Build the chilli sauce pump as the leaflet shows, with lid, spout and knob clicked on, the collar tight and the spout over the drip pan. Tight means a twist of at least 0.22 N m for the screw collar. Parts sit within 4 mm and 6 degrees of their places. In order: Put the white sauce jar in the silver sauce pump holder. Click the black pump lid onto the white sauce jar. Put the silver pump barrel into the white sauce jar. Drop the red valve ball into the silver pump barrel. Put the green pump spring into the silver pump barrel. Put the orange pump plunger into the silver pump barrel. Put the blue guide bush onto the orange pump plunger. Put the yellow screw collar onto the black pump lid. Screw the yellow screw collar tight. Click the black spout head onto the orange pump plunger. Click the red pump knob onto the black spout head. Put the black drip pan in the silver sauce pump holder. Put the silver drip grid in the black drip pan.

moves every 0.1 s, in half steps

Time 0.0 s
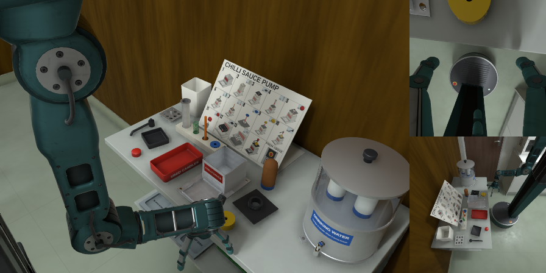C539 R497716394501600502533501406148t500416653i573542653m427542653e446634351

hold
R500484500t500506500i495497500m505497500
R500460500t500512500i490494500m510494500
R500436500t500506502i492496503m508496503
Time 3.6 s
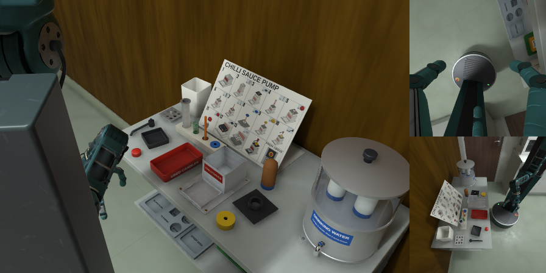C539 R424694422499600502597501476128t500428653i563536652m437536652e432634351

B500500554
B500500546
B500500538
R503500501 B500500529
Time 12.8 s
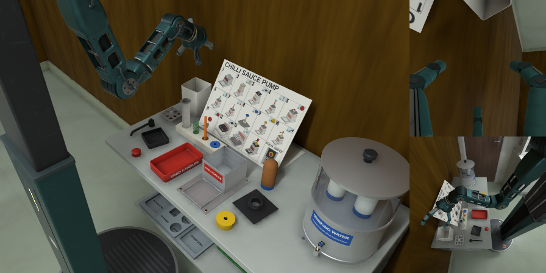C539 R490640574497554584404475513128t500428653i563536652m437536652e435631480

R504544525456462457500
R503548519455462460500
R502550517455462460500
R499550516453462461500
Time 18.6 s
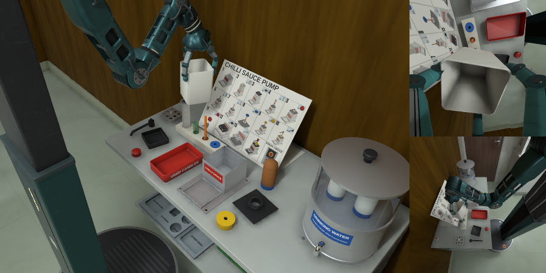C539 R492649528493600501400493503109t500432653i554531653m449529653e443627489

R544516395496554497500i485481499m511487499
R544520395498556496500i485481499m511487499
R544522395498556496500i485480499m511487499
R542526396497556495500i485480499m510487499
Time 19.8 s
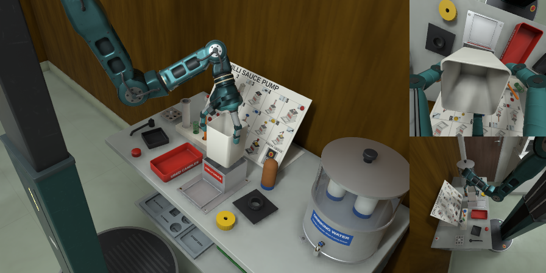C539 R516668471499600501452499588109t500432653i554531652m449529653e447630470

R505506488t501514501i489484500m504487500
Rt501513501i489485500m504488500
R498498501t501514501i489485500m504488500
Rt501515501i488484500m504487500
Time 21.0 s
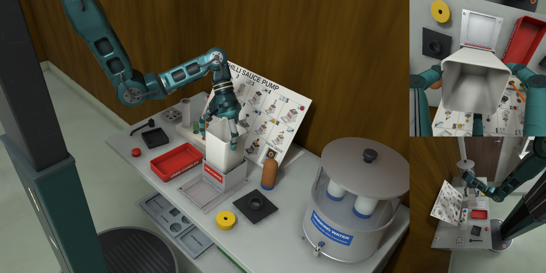C539 R515674471500600501461499592109t500433653i554531653m449529652e446630469

R500500500t501514501i487483500m504487500
Rt501513501i487484500m503488500
R500502500t501513501i488485500m503488500
R500518500t501513501i488485500m503488500
R500538500t501513501i488485500m503488500
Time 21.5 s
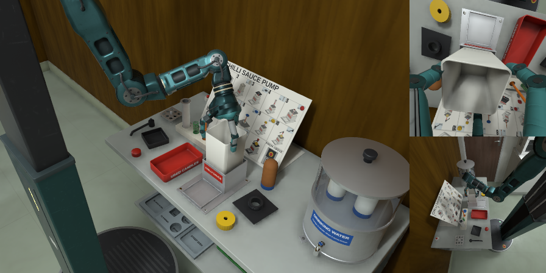C539 R515677471500600501461499592109t500433653i554531653m449529652e446630469

R500558500t501513501i487484500m503488500
R500566500t501514501i487484500m503488500
R499566498t501514501i487484500m503488500
R499556498t501513501i487484500m503488500
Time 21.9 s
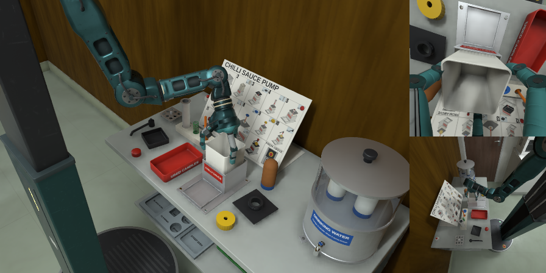C539 R515689471500600501461499592109t500433653i554531653m449529652e445631469

R499540498t501514501i487484500m503488500
R500524500t501514501i487484500m503488500
R500510500t501514501i487484499m503488500
Rt501514501i486484499m503488500
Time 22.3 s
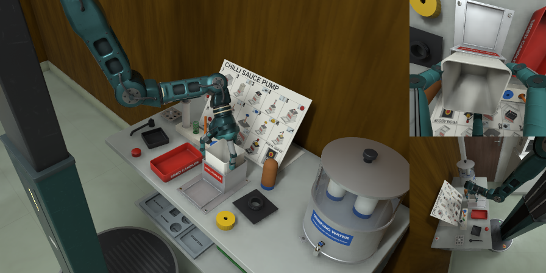C539 R515695470500600501461499592109t500433653i554531653m449529652e445631469

Rt501514501i486484500m503488500
Rt501513501i487484500m503488500
R500500500t501510501i489490500m502491500
Rt500503500i497496500m501497500
Rt500499500i501500500m499500500
Rt500499500m499501500
Rt500498500i501501500m498501500
Rt500498500i502501500m498501500
Rt500495500i505503500m494504500
Rt500495500i506504500m491505500
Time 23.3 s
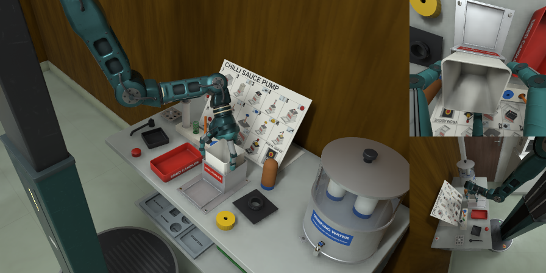C539 R515695470500600501461499592118t500429652i558534653m446531653e445631469

Rt500498500i504502500
Rt500502500
hold
hold
R498494501
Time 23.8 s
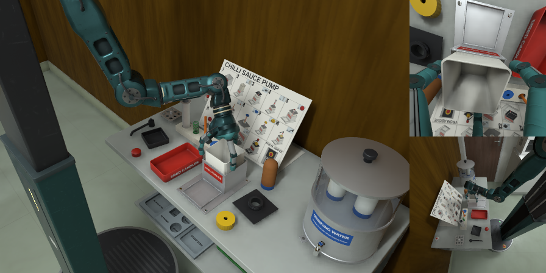C539 R515695470500600501461499592126t500428652i562536653m439535653e445631469

R498462501
R500428500
R500424500
R500442500
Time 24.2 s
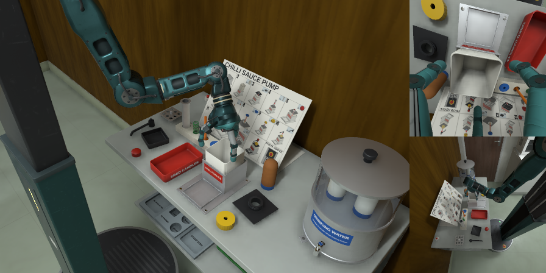C539 R515686470501600501461499592126t500428652i562536653m439535653e444631469

R500452500
R500456500
R500472500
hold
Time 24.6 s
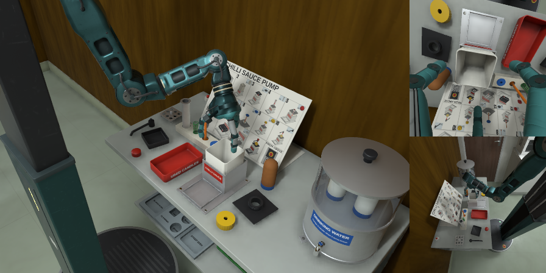C539 R515676470501600501461499592126t500428652i562536653m439535653e445631469

R500498500
hold
B501500500
B510500500
B525500499
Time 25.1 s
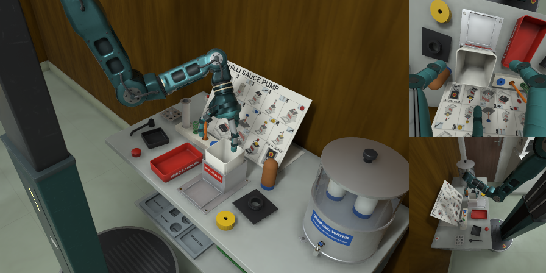C539 R515675471501600502461499592126t500428652i562536653m439535653e446630470

R504502504 B540500499
B548500499
B547500499
B538500499
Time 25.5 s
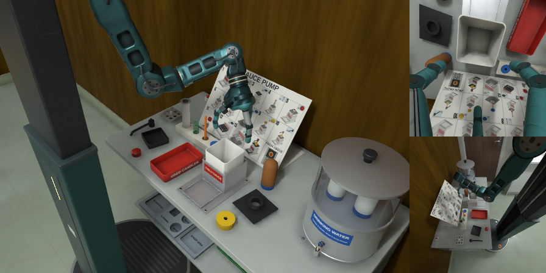C539 R530676484500600501461499592126t500428652i562536653m439535653e459630482

B521500499
hold
hold
hold
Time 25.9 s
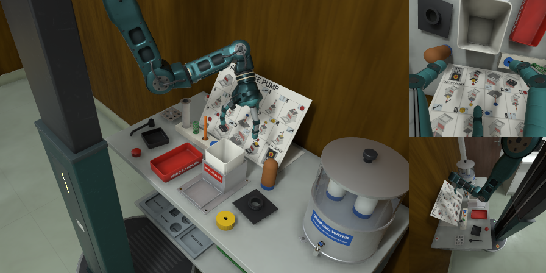C539 R533675487500600501461499592126t500428652i562536653m439535653e464630486

hold
hold
hold
hold
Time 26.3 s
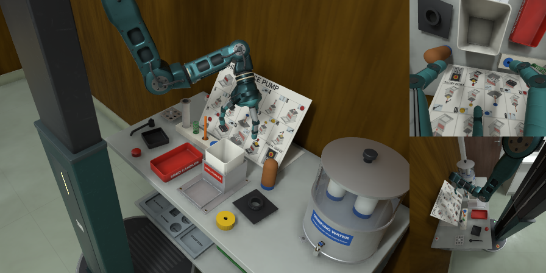C539 R533676487500600501461499592126t500428652i562536653m439535653e463630486

hold
hold
hold
R507494474t500505500i497499500m503498500
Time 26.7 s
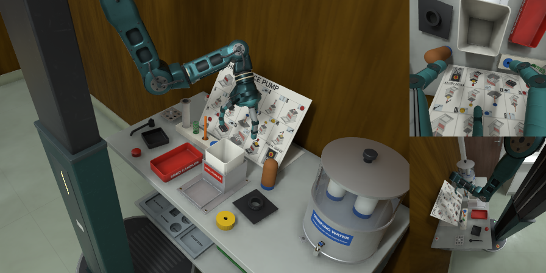C539 R533675486501600501461499592126t500428652i562536653m439535653e463630486

R512490443500496500500t500510500i493496500m508496500
R514498412500492500500t500512500i490494500m510494500
R514512394498486501500i490494500m510494500
R515528387497482499500t500505500i490494500m510494500
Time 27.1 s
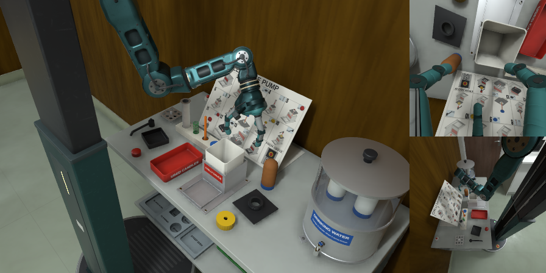C539 R535675474500600502457499590107t500439652i554531653m447531652e464631481

R517542391499480498500t500504500i490494500m510494500
R518556397499478498500t500505500i490494500m510494500
R517564404497476499500t500507500i490494500m510494500
R513576415497474499500t500508500i490494500m510494500
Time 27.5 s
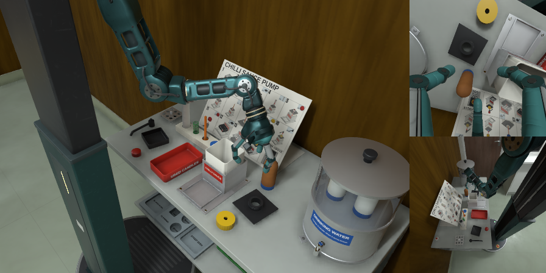C539 R539686449499600501442499582082t500446652i541524653m460523652e464630475

R512584427497474499500t500509500i496497500m504497500
R509584446499478498500t500512500i496497500m504498500
R504572464499486498500t500502500i496498499m504498499
R501544484499492498500t500508498i485492496m514492496
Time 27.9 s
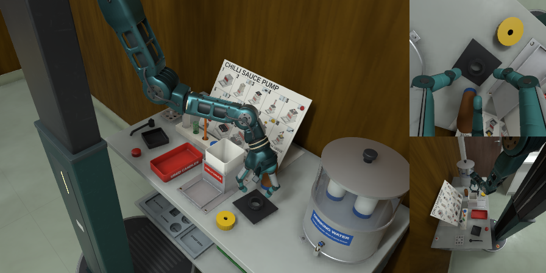C539 R541702437499600501431499572065t500457653i535520652m466520652e468628469

Rt500504500i499499500m501500500
Rt500509499i493496499m507496499
Rt500501501i506504502m494504502
R501504502
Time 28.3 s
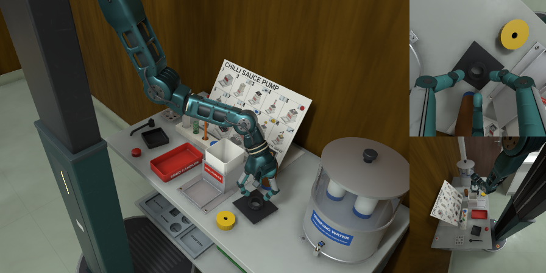C539 R541704436500600500430500571051t500463652i528516651m472516651e469628469

R501522502
R503542501
R501554502
R503558501
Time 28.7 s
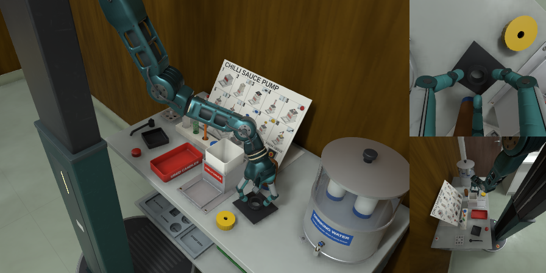C539 R541711436500600500430500571060t500462653i533519653m467519652e472627468

R501550502
R501534502499500498500
R500516500
R498506501
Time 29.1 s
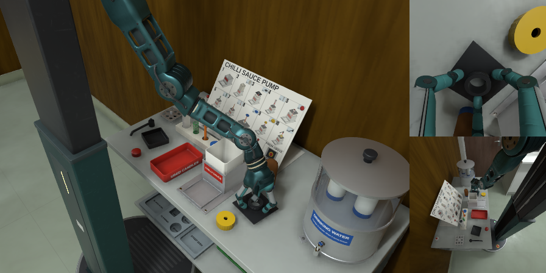C539 R541719437500600500430500571060t500462653i533519652m467519652e477624466

hold
hold
Rt500503500i498499500m502499500
Rt500509500i493496500m507496500
Rt500511500i490494500m510494500
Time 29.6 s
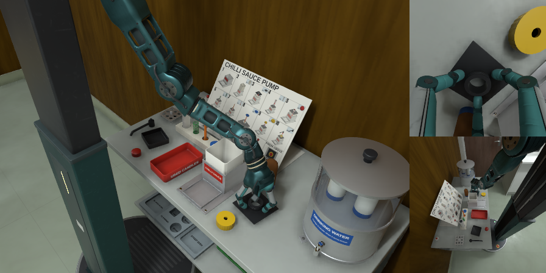C539 R541719437500600500430500571056t500465653i533519652m468518652e478624466

Rt500505500
Rt500500499i496498500m505497500
Rt500502499m502499499
Rt500515495i485491494m516491493
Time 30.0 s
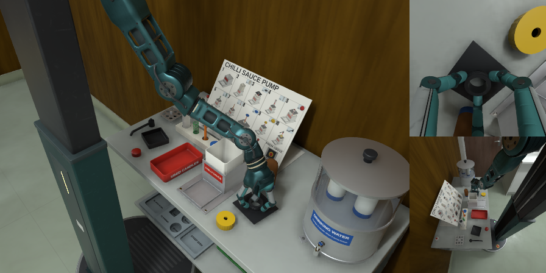C539 R541719437500600500430500571044t500469652i527515652m474515653e478624466

Rt500527489i471483484m530483483
R500498500t500533483i462478475m538478474
R500482500i463479475
R500462500
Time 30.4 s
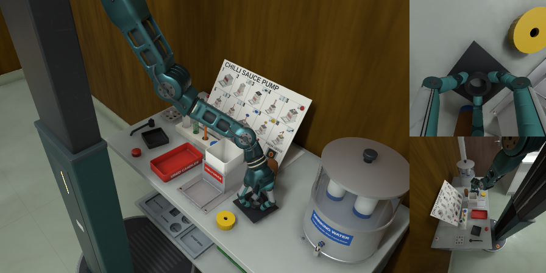C539 R542717437500600500430500571040t500472652i525514652m476514652e476625467

R496442502
R496430504500502500500
R493412508
R491398513500504500500
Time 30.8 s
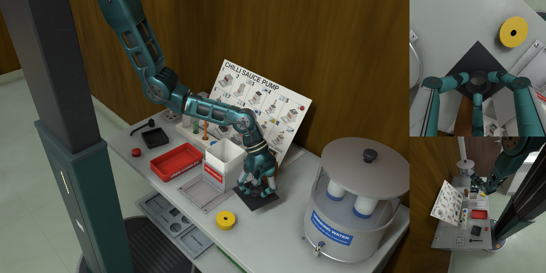C539 R541704437501600500430501572040t500473651i525514652m476514652e468629470

R486392521
R482394527501502502500
R472404538
R463418552501498502500
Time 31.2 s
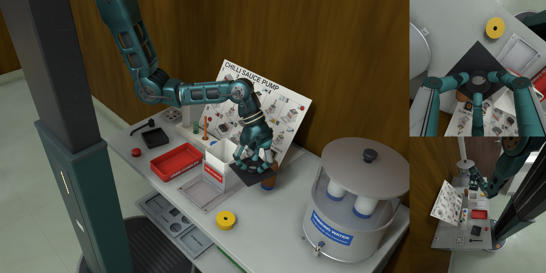C539 R536680444501600500431501573039t500473651i525514652m476514652e461631473

R451442567500494500500
R445466577500490500500
R440498581501486502500
R440518581501486502500t500530485
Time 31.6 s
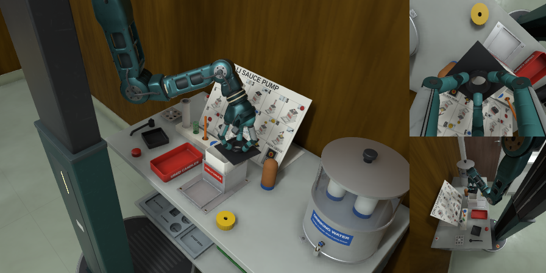C539 R524675460501600500426501567039t500473651i525514652m476514652e449634478

R448528571501486502500
R459526556501486502500
R478518531
hold
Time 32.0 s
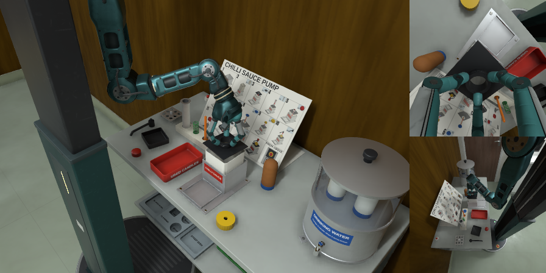C539 R517680470500600499421500561039t500473651i525514652m476514652e438634479

hold
hold
R502504499500494500500
R501508497500488500500
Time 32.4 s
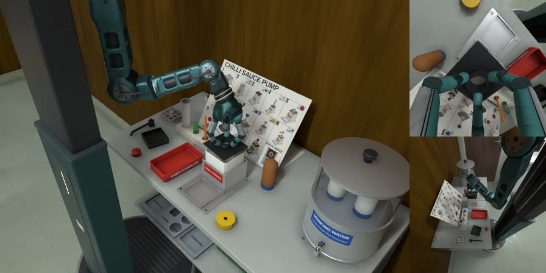C539 R517680470500600500419500559039t500473651i525514652m476514652e438634479

R498514496500486500500
R499518498500488500500
R501520497499492498500
R500520500
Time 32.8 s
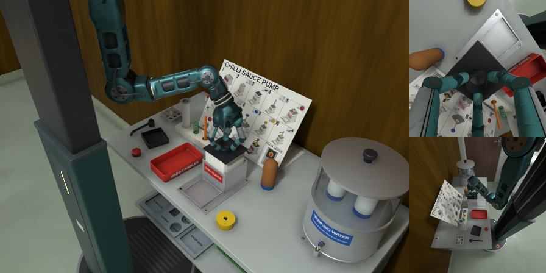C539 R517684469500600499415500553039t500473651i525514652m476514652e437634479

R500518500500498500500
R498516501
R498518501
hold
hold
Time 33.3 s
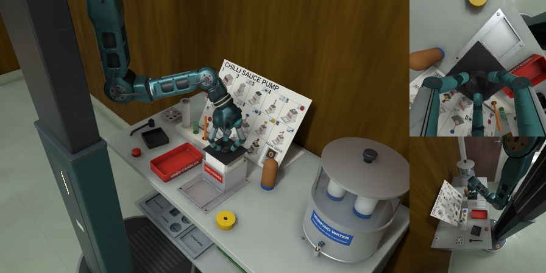C539 R517685469501600499415501553039t500473651i525514651m476514651e437634479

R498502501501504502500
R499488503501508502500
R500476504501514502500
R500468504500516500500
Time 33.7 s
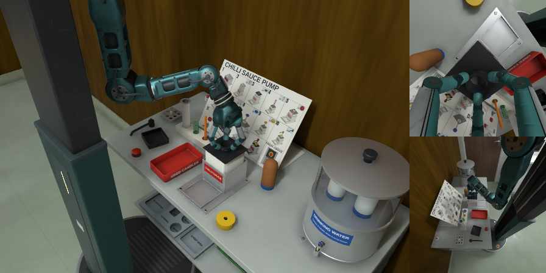C539 R517683470500600500418500557039t500473651i525514651m476514652e437634479

R499476503499512498500
R498490501
hold
hold
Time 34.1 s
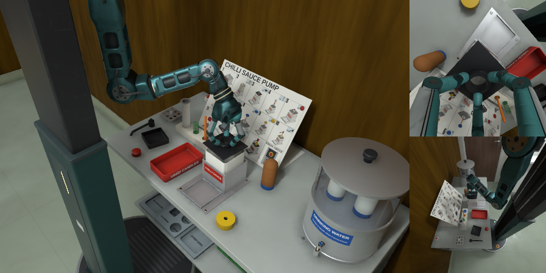C539 R517680470501600500421501561039t500473651i525514651m476514652e438634479

hold
hold
R499498498505494497500
R498496496510490493500
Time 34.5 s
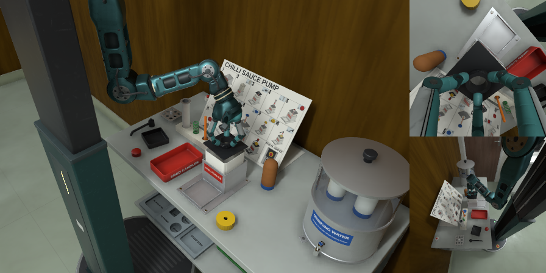C539 R517680470501600501420500560039t500473651i525514651m476514652e437634479

R499496494511488490500
R500498496511488490500
R501500497508492494500
hold
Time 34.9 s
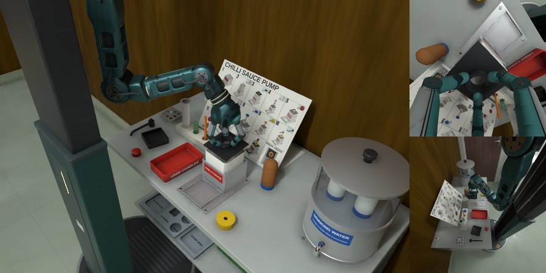C539 R517679469507599508416501554039t500473651i525514651m476514652e434634480

hold
R497510499
R495522498499498498500
R495528498
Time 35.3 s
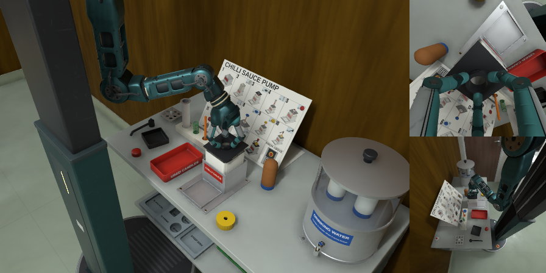C539 R517681469507599509415502553039t500473651i525514651m476514652e433634480

R496528500
R500522500
R498522501
Rt500530484i465480478
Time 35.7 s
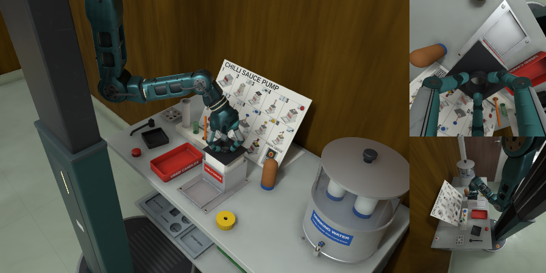C539 R517685469508599508415503553039t500473651i524514650m475514652e432634480

R497516499503500501500
hold
hold
R498502501
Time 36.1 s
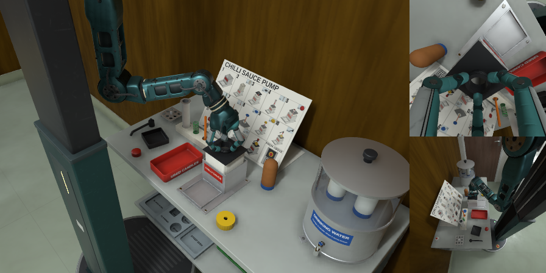C539 R517685469508599508415503553039t500473651i524514650m475514652e432634480

R498492501
R501492502496500502500
R504496504492500502500
Ri464479476
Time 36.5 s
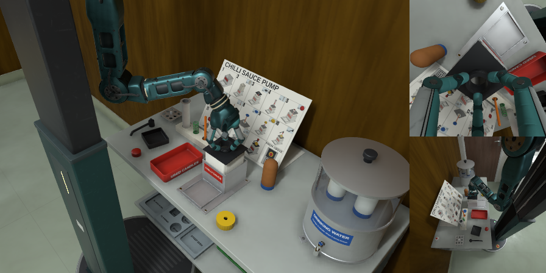C539 R517684469507600505415503553040t500473651i525514651m476514652e433634480

hold
hold
R500506500
R500512500
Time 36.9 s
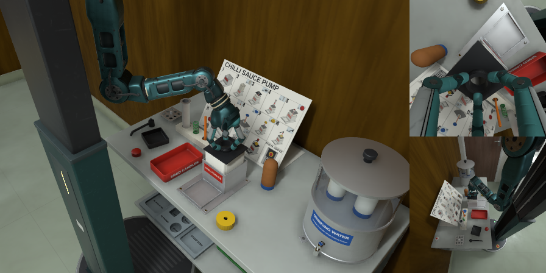C539 R517684469507600505415503553039t500473651i525514651m476514652e433634480

R500516500
R498518501
R498518501
hold
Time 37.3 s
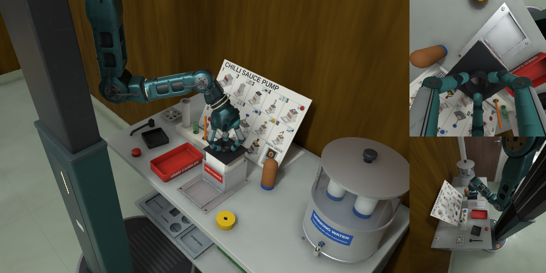C539 R517685469507600504415504553039t500473651i524514650m476514652e433634480

hold
R498502501
R498492501
R496492500499498498500
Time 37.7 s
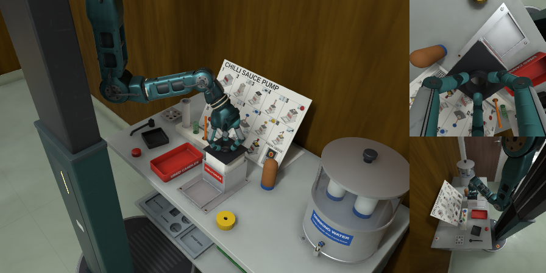C539 R517684469506600505415503553039t500473651i525514650m476514652e433634480

R491494500499498494500
hold
hold
hold
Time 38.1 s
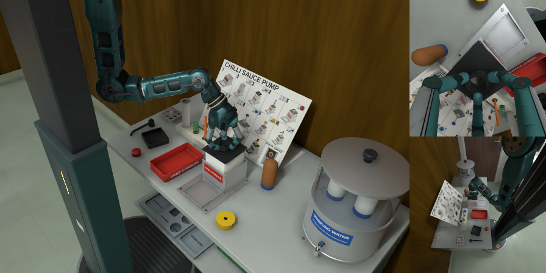C539 R516683469509599504415506552039t500473651i525514651m476514652e431634480

hold
hold
hold
R498506501
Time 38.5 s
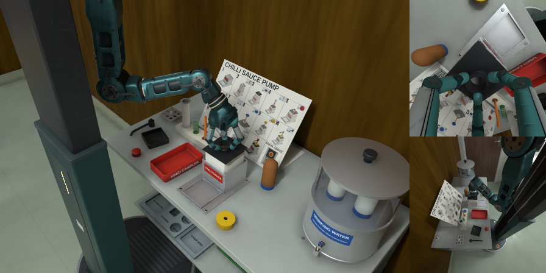C539 R516684469509600504415505552039t500473651i525514651m476514652e431634480

R498512501
R500516500
R500520500
R497518499
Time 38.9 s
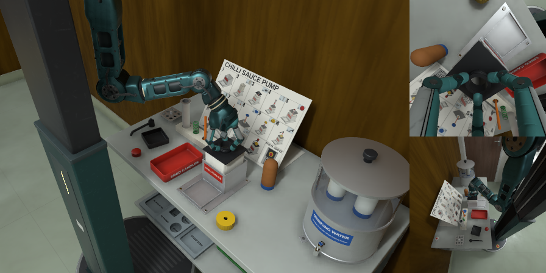C539 R517685470509599504415506552039t500473651i524514650m475514652e431634480

hold
Ri465480478
hold
R496514500
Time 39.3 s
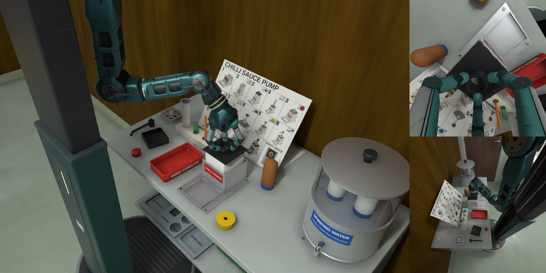C539 R517685469509599504415506552039t500473651i524514650m475514652e431634480

R496502500
R496490500498500501500
R499490498496498500500
R504494498493496499500
